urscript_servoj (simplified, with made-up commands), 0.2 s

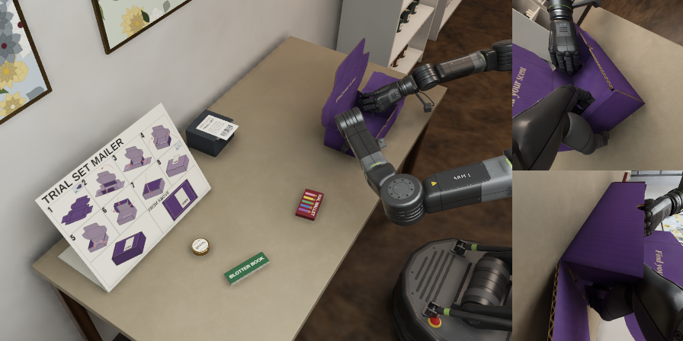R joints 56 43 -71 100 35 -29 -34, 584 -108 22, 78 -7 -62, 8 100 0, 0, tips 15 35 123, 21 47 124, 4 49 124, -13 47 122, -27 48 109. L joints 69 37 -73 84 91 -54 -56, 550 103 21, 24 0 -97, -2 100 -1, 31, tips 15 -25 124, 21 -72 125, 4 -71 125, -13 -68 122, -27 -70 109. Torso joints 243. Base. Camera 170 1196 1089, 38 -57 -73, -83 -55 0
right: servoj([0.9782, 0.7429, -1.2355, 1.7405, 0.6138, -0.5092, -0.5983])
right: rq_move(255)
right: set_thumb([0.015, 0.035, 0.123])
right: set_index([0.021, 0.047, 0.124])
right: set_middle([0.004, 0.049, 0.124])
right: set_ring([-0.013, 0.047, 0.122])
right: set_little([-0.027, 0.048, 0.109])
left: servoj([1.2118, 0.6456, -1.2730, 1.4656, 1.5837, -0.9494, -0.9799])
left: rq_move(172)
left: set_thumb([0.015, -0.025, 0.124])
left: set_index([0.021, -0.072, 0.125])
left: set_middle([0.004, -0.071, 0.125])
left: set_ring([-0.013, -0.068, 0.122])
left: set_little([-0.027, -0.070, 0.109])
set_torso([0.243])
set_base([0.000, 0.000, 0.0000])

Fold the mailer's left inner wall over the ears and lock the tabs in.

right: servoj([0.9681, 0.7421, -1.2344, 1.7383, 0.6009, -0.5034, -0.5966])
right: set_thumb([0.016, 0.056, 0.114])
right: set_index([0.019, 0.028, 0.115])
right: set_middle([0.004, 0.048, 0.123])
right: set_ring([-0.013, 0.046, 0.121])
right: set_little([-0.027, 0.047, 0.109])
left: servoj([1.1777, 0.6649, -1.2323, 1.4568, 1.6500, -0.9315, -1.0610])
left: rq_move(199)
left: set_thumb([0.016, -0.032, 0.123])
left: set_index([0.021, -0.067, 0.124])
left: set_middle([0.004, -0.067, 0.124])
left: set_ring([-0.013, -0.066, 0.122])
left: set_little([-0.027, -0.068, 0.109])
set_base([0.000, 0.000, 0.0003])
